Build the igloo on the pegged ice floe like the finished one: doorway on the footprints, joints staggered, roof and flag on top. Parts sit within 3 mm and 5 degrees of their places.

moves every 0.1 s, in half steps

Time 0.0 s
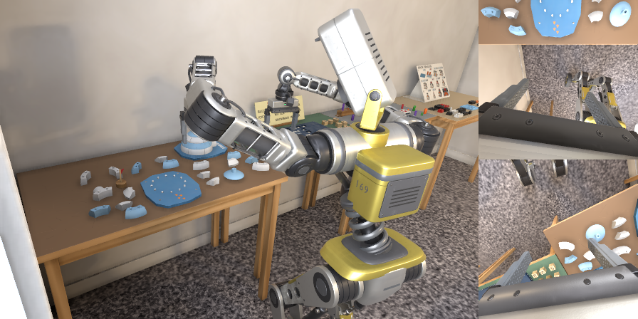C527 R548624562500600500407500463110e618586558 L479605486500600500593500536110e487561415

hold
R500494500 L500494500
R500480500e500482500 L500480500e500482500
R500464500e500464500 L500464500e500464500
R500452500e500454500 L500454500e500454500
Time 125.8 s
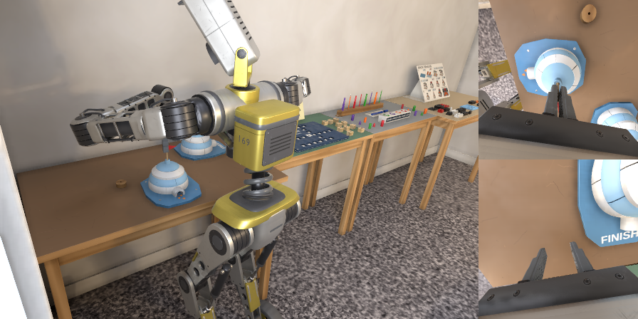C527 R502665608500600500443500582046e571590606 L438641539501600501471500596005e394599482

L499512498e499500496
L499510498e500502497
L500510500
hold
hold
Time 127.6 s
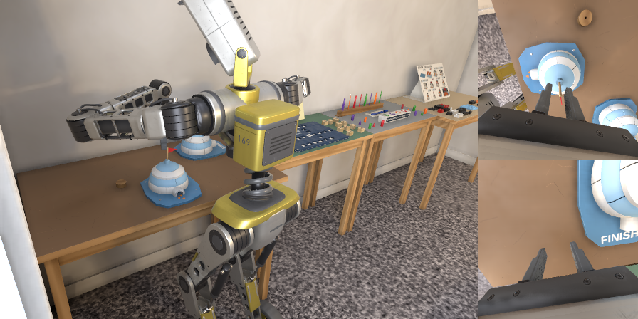C527 R502665608500600500443500582046e571590606 L436634536501600501477500597025e392594479

R500500500 L447468427498542501500
L442488418498546501500
L444502424498544501500
L454510434498538501500
L468514457498526501500
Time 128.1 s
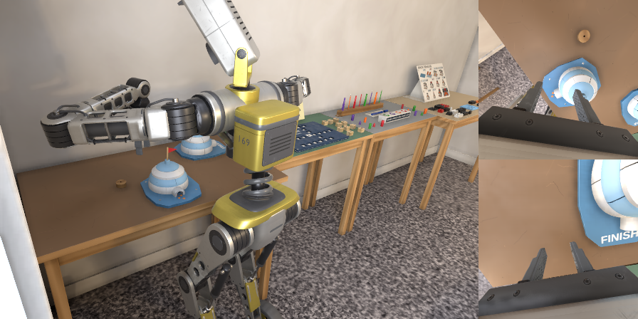C527 R502665608500600500443500582046e571590606 L422631516500600500516500599060e390588453

L481518475500516500500
L492516488
L497510497
L498506501
hold
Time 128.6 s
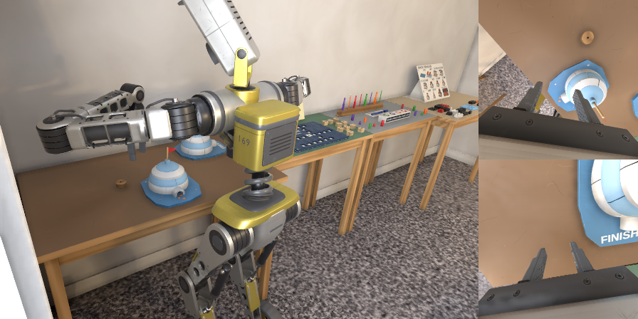C527 R502665608500600500443500582046e571590606 L420634513500600500523500597060e391589447

hold
hold
hold
hold
hold
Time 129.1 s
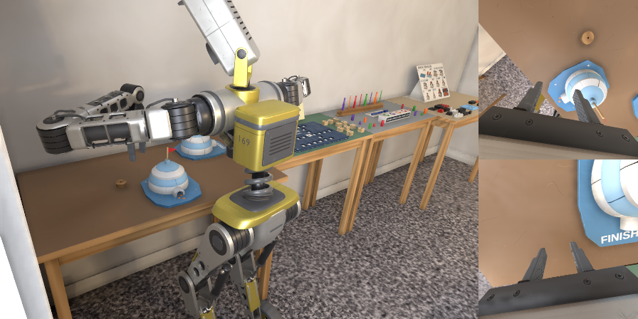C527 R502665608500600500443500582046e571590606 L419635513501600500523500597060e391589447

hold
hold
hold
hold
hold
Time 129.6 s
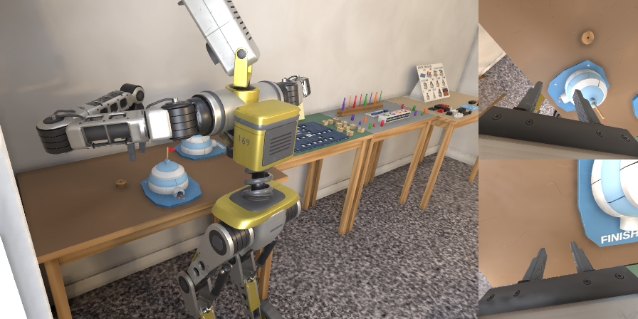C527 R502665608500600500443500582046e571590606 L419635513501600500523500597060e391589447

done
